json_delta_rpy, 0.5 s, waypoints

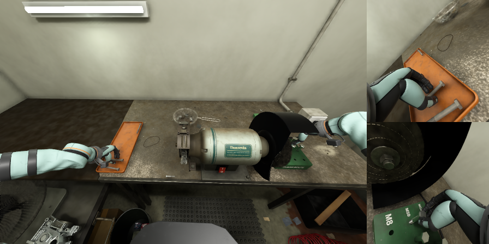R 462 -461 105, -7 8 -99, 86 52 -2, 9, tips 13 26 104, 17 51 105, 3 44 105. L 401 340 16, -3 -6 -100, -100 3 3, 16, tips 13 -25 104, 18 -54 105, 3 -53 105. Base. Head 2 40. Camera 102 3 550, 73 2 -68, 3 -100 0

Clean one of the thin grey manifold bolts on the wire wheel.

{"right": {"position": {"x": 0.3, "y": 0.5, "z": 0.3}, "grip": 0.00, "thumb": {"thumb_x": 1.4, "thumb_y": 9.7, "thumb_z": -2.8}, "index": {"index_x": -0.6, "index_y": -9.8, "index_z": -3.7}, "middle": {"middle_x": 0.1, "middle_y": -0.5, "middle_z": -0.1}}, "left": {"position": {"x": -0.4, "y": 0.5, "z": -1.9}, "rotation": {"roll": -0.1, "pitch": 0.2, "yaw": 0.0}, "grip": 0.09, "thumb": {"thumb_x": 0.0, "thumb_y": -4.0, "thumb_z": 0.0}, "index": {"index_x": 0.4, "index_y": 6.5, "index_z": 0.1}, "middle": {"middle_x": 0.1, "middle_y": 5.2, "middle_z": 0.2}}, "base": {"forward": 0.0, "left": 0.2, "turn_left": 0.0}}
